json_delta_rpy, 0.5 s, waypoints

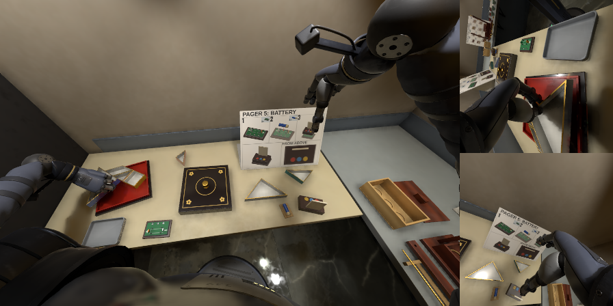R 493 -126 447, 0 0 -100, 100 0 0, 96, tips 15 -12 123, 21 106 124, 4 106 125, -13 107 122, -28 104 102. L 340 592 75, 43 8 -90, 22 96 19, 0, tips 15 -40 125, 26 -53 125, 7 -53 125, -10 -43 56, -22 -42 51. Base. Camera 126 16 679, 63 12 -76, 19 -98 0

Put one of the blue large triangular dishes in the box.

{"right": {"position": {"x": -0.4, "y": -0.4, "z": 0.1}, "rotation": {"roll": 0.0, "pitch": -0.1, "yaw": 0.0}, "thumb": {"thumb_x": 0.0, "thumb_y": 0.1, "thumb_z": 0.0}}, "left": {"position": {"x": -0.1, "y": -2.7, "z": -8.7}, "rotation": {"roll": -0.3, "pitch": -1.2, "yaw": 4.2}, "thumb": {"thumb_x": 4.0, "thumb_y": -27.0, "thumb_z": -12.0}, "index": {"index_x": -4.6, "index_y": 12.4, "index_z": -5.8}, "middle": {"middle_x": -2.0, "middle_y": 11.0, "middle_z": -5.6}, "ring": {"ring_x": -0.2, "ring_y": -0.3, "ring_z": -0.4}, "little": {"little_x": 0.6, "little_y": 0.4, "little_z": 0.4}}}
